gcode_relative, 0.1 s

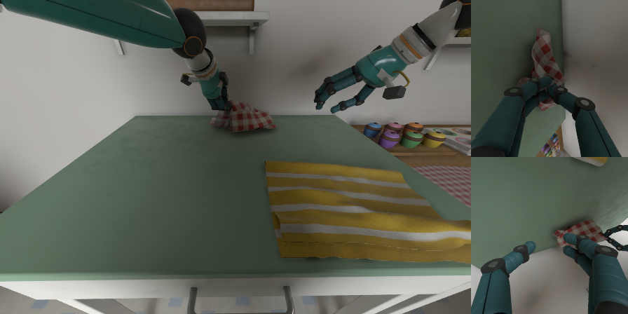R 613 -246 932, 46 42 -78, -21 91 36, 43, tips 0 -31 146, 12 30 147, -12 30 146. L 709 34 908, 66 -23 -71, 69 -18 70, 0, tips 0 5 147, 12 -5 147, -12 -5 148. Base. Head 0 36. Camera 196 0 1061, 81 0 -58, 0 -100 0

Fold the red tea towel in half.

T1 G91 G1 X-3.1 Y1.1 Z1.1 A1.0 B0.5 C0.5 S43.1
T2 G91 G1 X-6.9 Y0.7 Z10.5 A0.0 B0.9 C0.5 S0.0
